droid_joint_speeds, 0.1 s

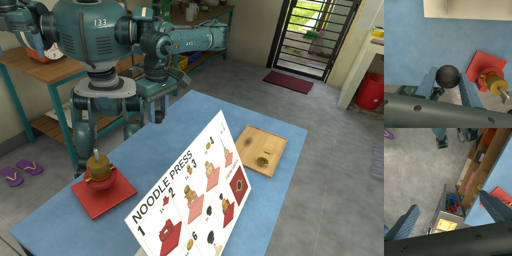R joints 131 41 -94 115 -52 97 -104, 326 -132 349, 0 0 -100, 0 100 0, 110. L joints 107 53 -95 94 101 -99 -92, 476 287 240, 0 1 -100, 73 -68 -1, 40. Torso joints 448. Base. Camera 1084 329 662, -79 8 -61, 5 100 7

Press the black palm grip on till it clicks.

[0.00, 0.00, 0.00, 0.01, 0.00, 0.00, 0.01, 0.00, -0.07, -0.68, -0.01, -0.44, 0.05, 0.12, 0.24, 0.99, 0.002, 0.000, 0.000, 0.00]
